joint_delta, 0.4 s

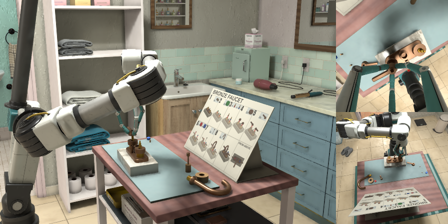R joints 131 31 -96 103 -63 94 46, 448 -27 132, -1 1 -100, -90 -44 0, 21, tips 0 -16 198, 15 8 198, -15 9 198. Torso joints 190. Base. Camera -34 -1403 581, 41 88 -25, 91 -42 -1

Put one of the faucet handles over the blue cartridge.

R487501492509489489503485t500509497i486493495m514492495 B500500500
